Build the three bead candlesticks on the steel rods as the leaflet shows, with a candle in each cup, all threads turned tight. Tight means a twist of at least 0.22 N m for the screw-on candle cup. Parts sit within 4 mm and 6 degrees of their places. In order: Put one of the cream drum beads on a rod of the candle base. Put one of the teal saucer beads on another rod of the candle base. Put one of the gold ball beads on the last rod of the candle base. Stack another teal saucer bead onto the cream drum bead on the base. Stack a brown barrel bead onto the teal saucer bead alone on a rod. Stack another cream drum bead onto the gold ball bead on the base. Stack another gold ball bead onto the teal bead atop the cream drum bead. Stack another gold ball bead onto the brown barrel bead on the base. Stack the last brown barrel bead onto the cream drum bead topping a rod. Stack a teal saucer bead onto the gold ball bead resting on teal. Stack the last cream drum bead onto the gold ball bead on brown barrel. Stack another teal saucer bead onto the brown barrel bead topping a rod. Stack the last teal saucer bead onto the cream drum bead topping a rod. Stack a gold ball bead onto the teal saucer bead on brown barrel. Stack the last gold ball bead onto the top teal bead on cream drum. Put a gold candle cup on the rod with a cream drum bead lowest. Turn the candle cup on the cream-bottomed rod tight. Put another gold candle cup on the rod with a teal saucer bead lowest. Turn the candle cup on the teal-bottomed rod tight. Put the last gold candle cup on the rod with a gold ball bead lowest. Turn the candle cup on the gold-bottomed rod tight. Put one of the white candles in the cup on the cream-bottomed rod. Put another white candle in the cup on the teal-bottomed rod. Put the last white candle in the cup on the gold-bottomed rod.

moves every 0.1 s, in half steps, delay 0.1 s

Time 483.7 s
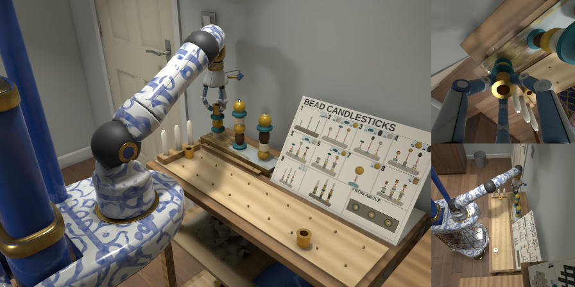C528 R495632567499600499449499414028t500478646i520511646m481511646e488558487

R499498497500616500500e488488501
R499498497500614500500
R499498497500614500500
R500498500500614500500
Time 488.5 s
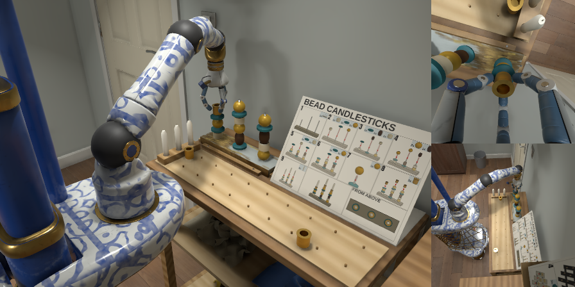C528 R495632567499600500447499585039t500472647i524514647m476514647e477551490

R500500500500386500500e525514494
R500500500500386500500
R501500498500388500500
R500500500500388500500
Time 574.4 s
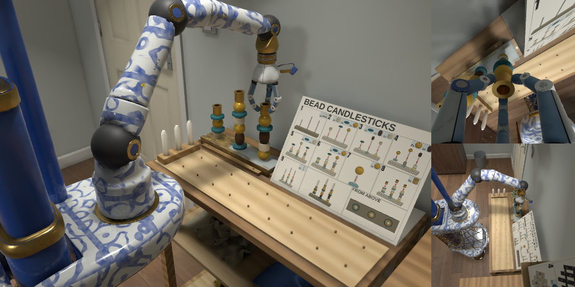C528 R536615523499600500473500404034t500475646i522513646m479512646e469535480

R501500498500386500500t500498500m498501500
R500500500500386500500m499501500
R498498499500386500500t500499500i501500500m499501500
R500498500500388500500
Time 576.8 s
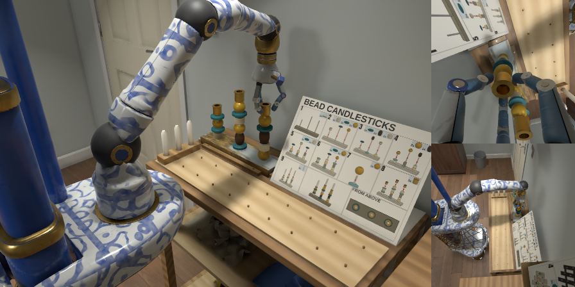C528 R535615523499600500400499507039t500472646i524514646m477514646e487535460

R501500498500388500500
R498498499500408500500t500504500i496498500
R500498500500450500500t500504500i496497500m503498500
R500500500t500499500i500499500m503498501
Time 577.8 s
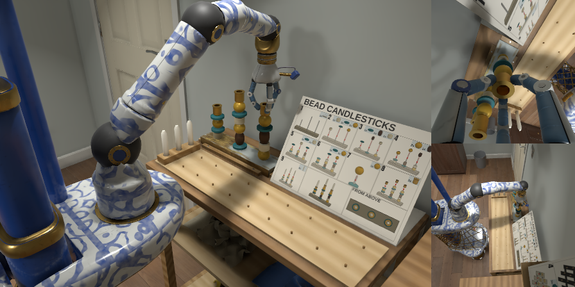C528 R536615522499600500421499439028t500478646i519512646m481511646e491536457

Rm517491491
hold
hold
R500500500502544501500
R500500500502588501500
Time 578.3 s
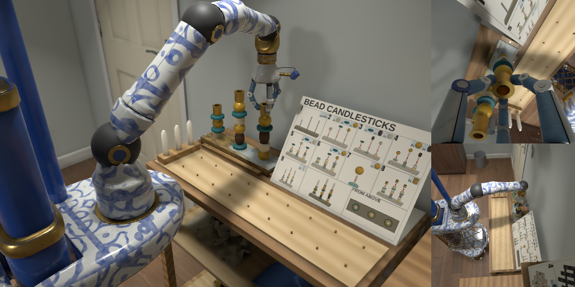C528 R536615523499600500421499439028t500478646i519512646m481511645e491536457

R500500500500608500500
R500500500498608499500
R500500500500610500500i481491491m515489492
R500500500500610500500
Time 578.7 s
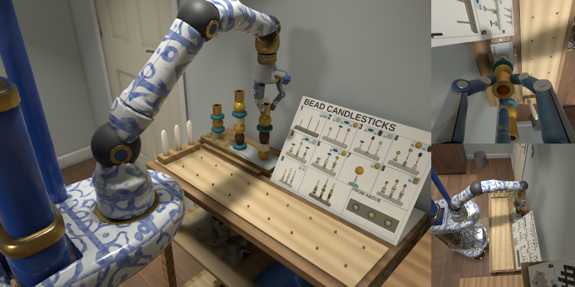C528 R536615523499600500401499513028t500478646i520510646m482512645e487535460

R500500500500610500500
R499500502500610500500
R499500502500610500500
R500500500500610500500
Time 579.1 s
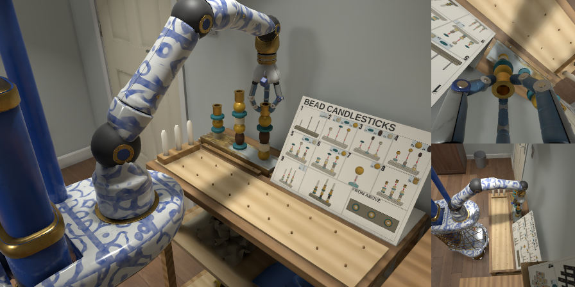C528 R536616523499600500440500580028t500478646i519511646m481511645e484534463

R500500500500608500500
R500500500500610500500
R499500502500610500500
R499500502500610500500
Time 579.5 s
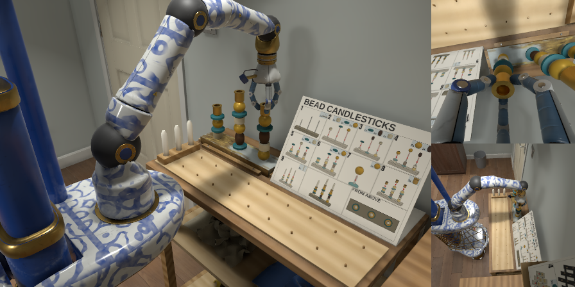C528 R536616523499600500505500600028t500478646i519511646m481511645e481533466

R500500500500608500500
R500500500500610500500
R497500501500610500500
R497500501500610500500
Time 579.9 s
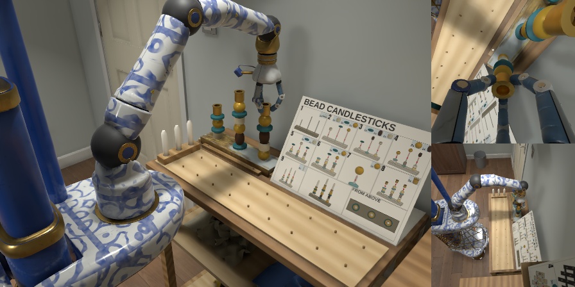C528 R536616523499600500575501566028t500478646i519511646m481511646e479533469

R499500502500608500500
R500500500500610500500
R500500500500610500500
R499500502500610500500
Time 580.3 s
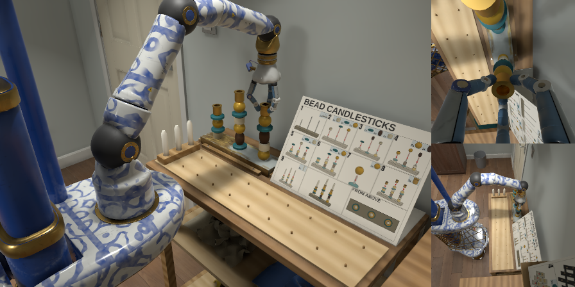C528 R536616523499600500600501493028t500478646i519511646m481511646e476533472

R499500502500610500500
R499500502498608499500
R499500502498610499500
R500500500500610500500
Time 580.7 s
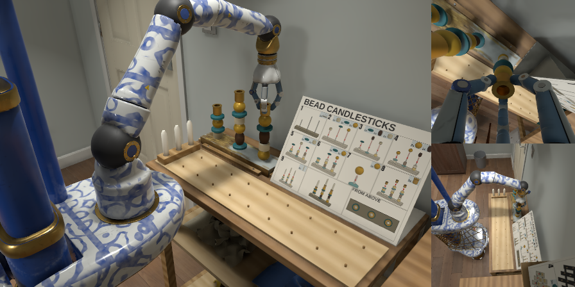C528 R536616523499600500566501424028t500478646i519512646m481511646e473534475

R500500500501610498500m517489490
R500500500500610500500t500510496i486492493m513491493
R499500502500610500500t500504499i495497498m505497498
R499500502498594499500t500499500i500501500m499500500
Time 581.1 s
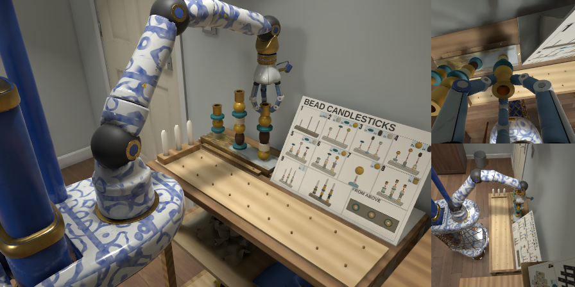C528 R536616523499600501482500402028t500478646i519512646m481512646e469535479

R499500502498522499500i501501500m499500500
R500500500500446500500t500498500i501501500m498500500
R501500498500404500500t500498500m498501500
R501500498500394500500t500497500i501500500m498502500
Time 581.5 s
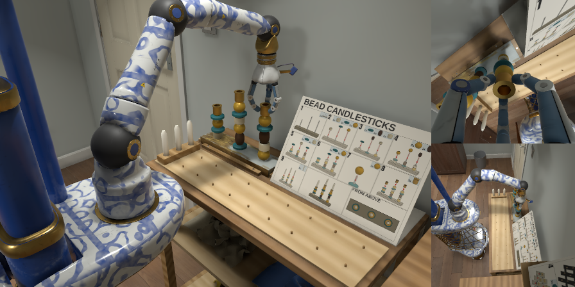C528 R536616523499600500481500402034t500476646i522514647m478512646e470535478

R500500500500394500500t500498500
R500498500500394500500i502501500
R500498500500396500500m499500500
R500500500500396500500t500499500
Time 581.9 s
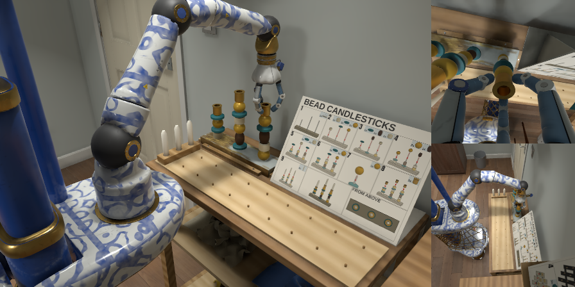C528 R536616523499600500546500411037t500474646i522514647m477514646e472534476

R500500500499396502500i501500500
R498500499499394502500t500499500
R500500500502394501500m499500500
R500500500502396501500t500499500
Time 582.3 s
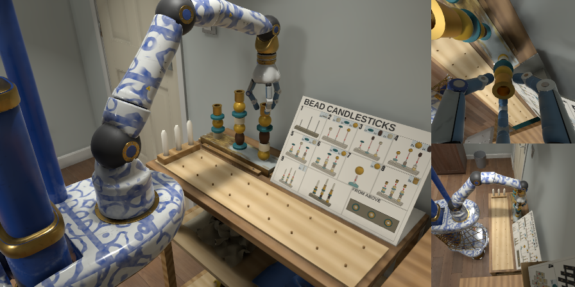C528 R535616523499600500594501467039t500473646i524514647m477514646e475534473

R501498498500396500500
R500498500500396500500
R500500500500396500500
R500500500500396500500
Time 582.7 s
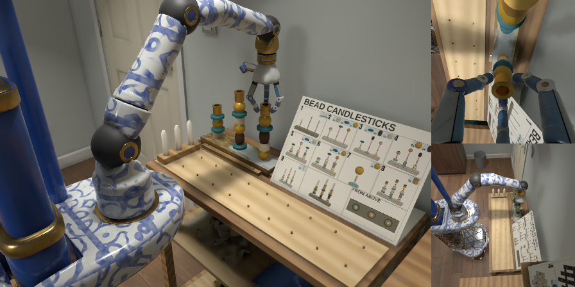C528 R535616523499600500591501541040t500472646i524514647m476514646e477533469

R500500500500394500500
R500500500500394500500t500502500i498498500m502499500
R500500500500396500500t500504500i496497500m504498500
R500500500500404500500t500504500i496497500
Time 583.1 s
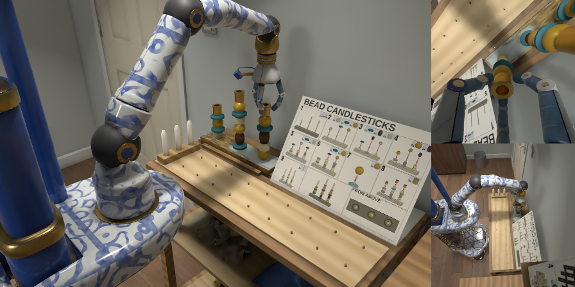C528 R535616523499600500537500593039t500472646i524514647m476514646e480533467

R500500500500438500500t500504500i495497500m504498500
R500500500500476500500t500499500i495497500m503498500
R500500500500496500500t500501500i499500500m500501500
Rt500506497i493496496m507497497
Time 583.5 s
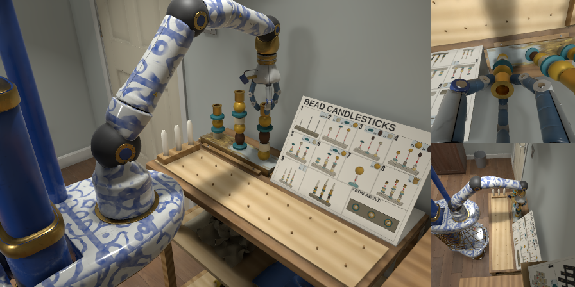C528 R535616523499600500492500600031t500475647i520511647m479512646e482533465

R501500498500504500500t500513495i486492492m514493493
R500500500500522500500t500516493i481488489m519489490
R500498500500542500500
R500498500500554500500m517489491
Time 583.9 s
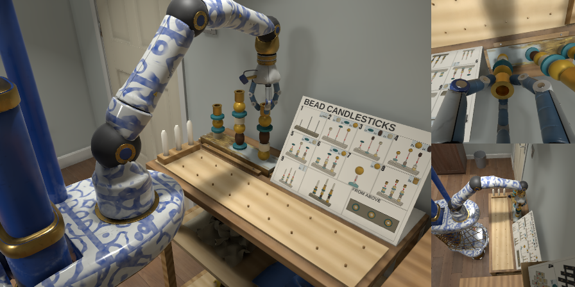C528 R535616523499600500498500600028t500477646i518511646m481512646e482533465

R500498500500556500500t500514494i481490490
R498498499500556500500
R498498499500554500500
R498498499500554500500
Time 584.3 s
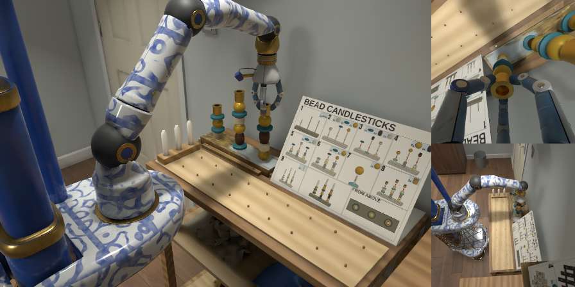C528 R536616523499600500541500591028t500477646i518510646m481511646e480533467

R500498500500554500500
R498498499500554500500
R498498499500554500500
R498498499500556500500
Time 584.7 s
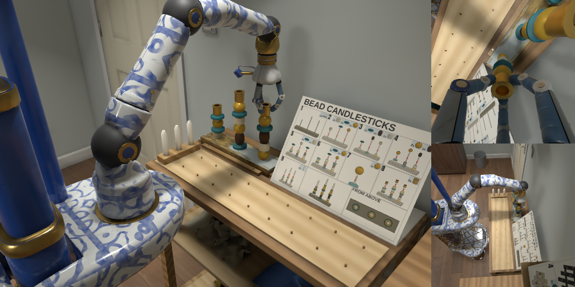C528 R536616523499600500573500568028t500477646i518511646m481511646e478533468

R498498499500556500500
R497498501500554500500
R497498501500554500500
R497498501500554500500
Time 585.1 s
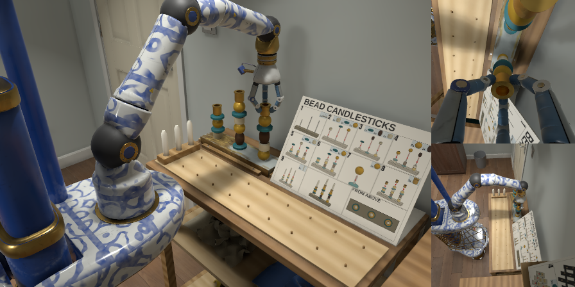C528 R536616523499600500592501539028t500477646i518511646m481512646e477533470

R497498501500554500500
R497498501500556500500i482489490m516488491
R497498501500556500500
R497498501500554500500
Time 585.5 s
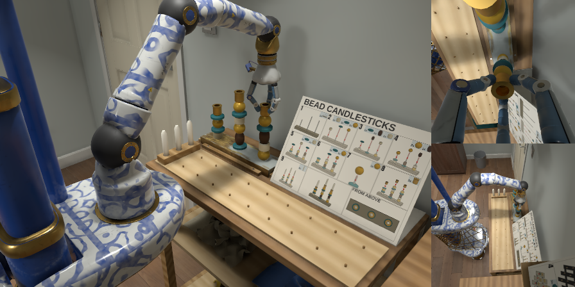C528 R536616523499600500600501495028t500477646i518511646m481512646e476533472

R497496501500554500500
R497496501500554500500
R497498501500554500500
R497498501500554500500
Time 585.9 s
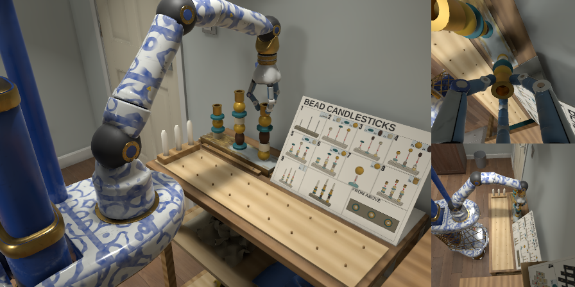C528 R536616523499600500590501457028t500477646i519510646m481512646e474534473

R497496501500554500500
R497496501500556500500
R497498501500556500500i481490490m515486491
R497498501500556500500
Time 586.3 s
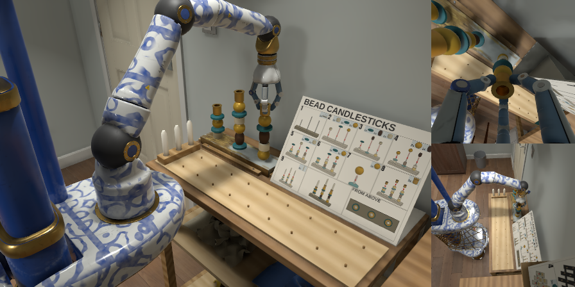C528 R536616522499600500567500425028t500477646i519510646m482512646e473534475

R497496501500554500500
R497496501500554500500
R498498504500554500500
R499498502500556500500i479492490
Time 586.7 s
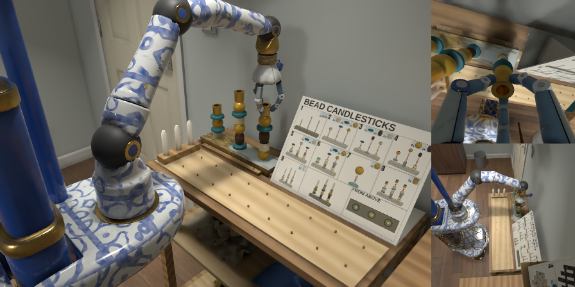C528 R536616522499600500538500407028t500477646i520509646m482512646e472534476

R499496502501554498500i479493490m513484491
R499498502501542498500
R499498502500528500500
R499498502500520500500i478495489m511482491
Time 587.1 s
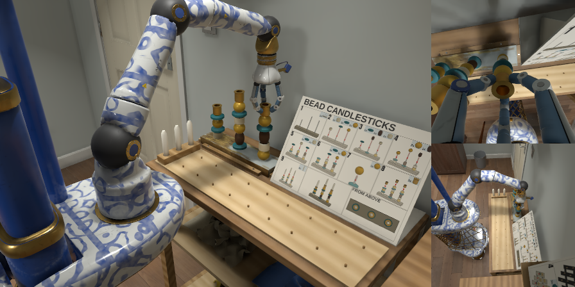C528 R536616522499600500501500400028t500477646i520508646m483513646e470535478

R499498502500518500500
R499496502500520500500i477496489m511481491
R499498502500520500500
R499498502500520500500
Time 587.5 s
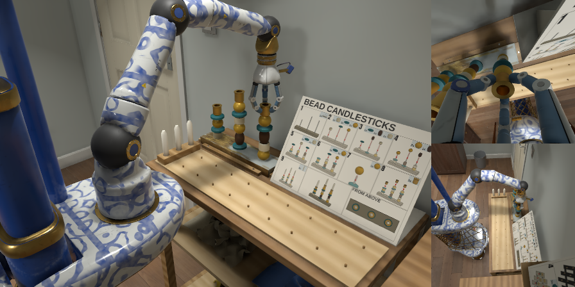C528 R536616523499600500489500401028t500477646i521508646m483513646e470535479

R500500500500498500500i476497489m510480490
hold
R500498500
hold
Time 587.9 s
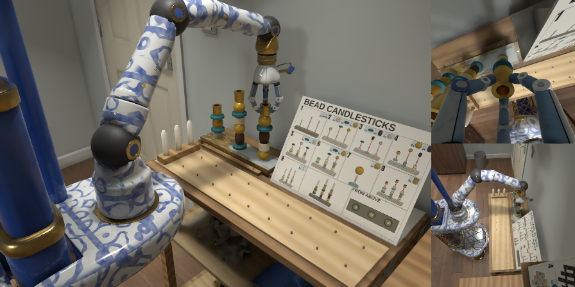C528 R536616522499600500487500401028t500477646i520509646m482512645e470535479

Ri476497489
Rt500511496i481495492m511486493
Rt500504499i492499498m504494498
R499496502t500499500i501500500m499500500
R499494502t500499500i501501500m499500500
R500492500t500498499i501501499m498500499
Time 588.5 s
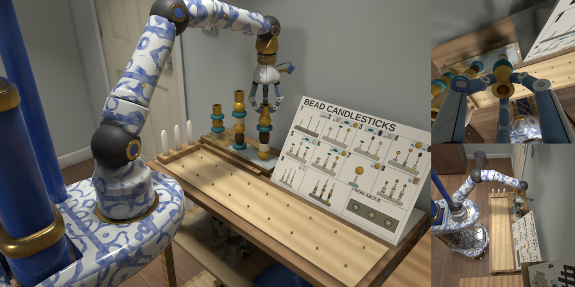C528 R536616523499600500487500401031t500476646i522509647m481514646e470535479

R499478497t500498499i501501499m498500499
R498462499500498500500t500501500i497499500m502499500
R489462499500490500500t500499501i497502500m499499501
R478474499500480500500t500502500i493499498m503497499
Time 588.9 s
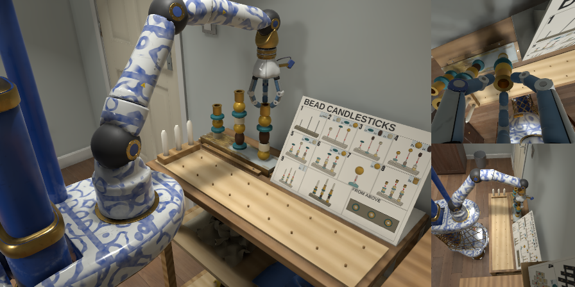C528 R535610523499600500490500401032t500475646i521510647m480513646e469533477

R467486500500472500500t500506498i491497496m507494497
R459490503500466500500t500501500i501501500m499500500
R456492504499462502500t500499501m497501502
R459494503499460502500
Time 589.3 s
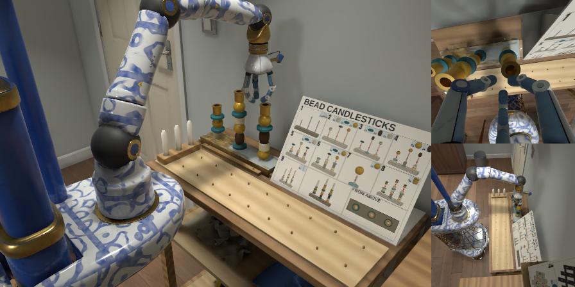C528 R527607523499600500513500401028t500477646i518510645m481511645e464529474

R463498505500460500500i503502501
R463498505500462500500
R464498505500462500500
R466500506499462502500
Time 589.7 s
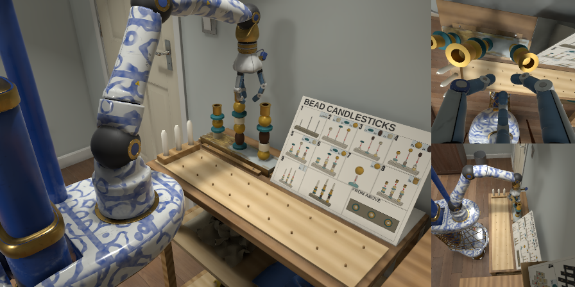C528 R519607524500600500540500409032t500476646i521512646m479512647e461526470

R465502508499462502500
R465504508500462500500
R467502509500460500500
R468502507500462500500
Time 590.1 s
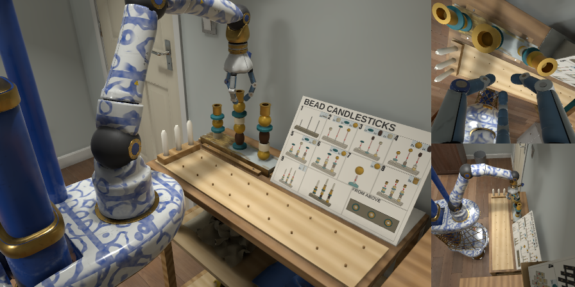C528 R513607525499600500562500421032t500476646i521512646m479512647e459525469

R472504509500462500500
R470506508500462500500
R472506509499462502500
R472506509499462502500
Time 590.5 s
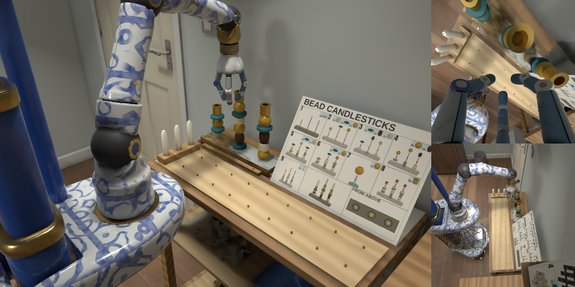C528 R506609527499600500583500444032t500476646i521512646m479512647e456523467

R473506512500462500500
R471506511500462500500
R473506512500462500500
R473508512500460500500
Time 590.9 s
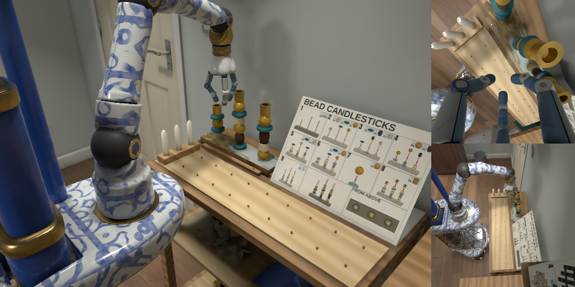C528 R500610529500600499595500469032t500476646i521512646m479512647e455523466

R474508512500460500500
R474508512499462502500
R474510512501462503500
R474510512502462501500
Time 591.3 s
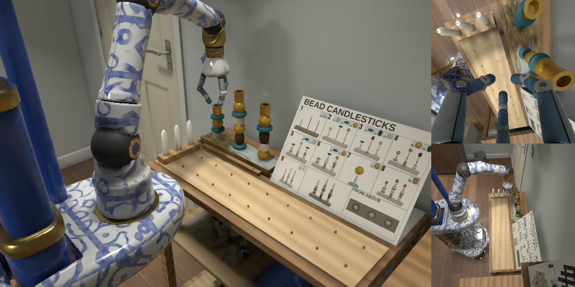C528 R494612532499600499600501497032t500476646i521512646m479512647e455523467

R474510512500462500500
R476510513500462500500
R478512514500462500500
R476512513500462500500
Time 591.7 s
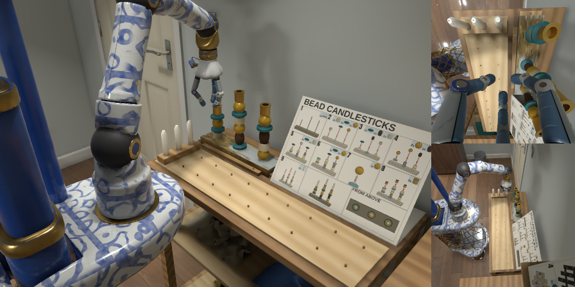C528 R490614534499600500598501522032t500476646i521512646m479512647e454523467

R475512515500462500500
R475514515500462500500
R477514516499462502500
R477514516499462502500
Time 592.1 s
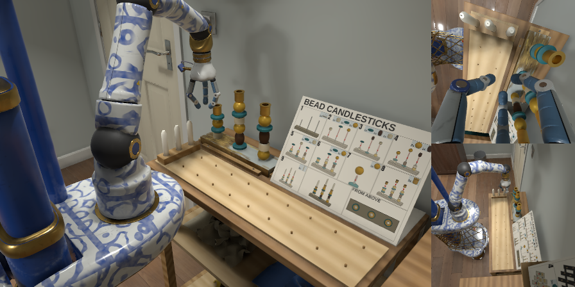C528 R485617537500600499588501548032t500476646i521512646m479512647e454523469

R479514517502460501500
R478516519502460501500
R478516519500462500500
R478518519500462500500
